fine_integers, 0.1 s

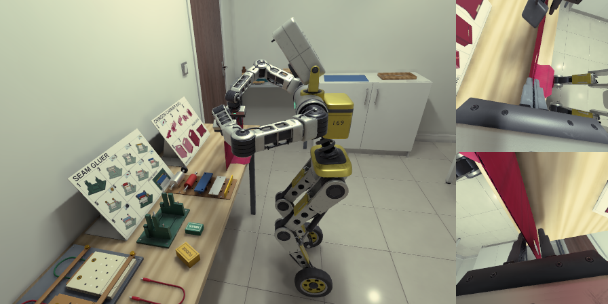R 418 -223 140, -4 -45 -89, 100 -8 -1, 26. L 433 -5 158, -4 -59 -81, -100 7 0, 1. Base. Camera 194 1159 707, 19 -86 -48, -98 -17 -7
41779,-22254,13975,20429,18926,-4967,2581,43333,-500,15756,17833,-19204,5862,120,0,0,0

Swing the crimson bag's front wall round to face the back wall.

41569,-24171,13557,20071,18587,-5399,2581,43342,-517,15715,17838,-19213,5870,0,-5,-1,-3
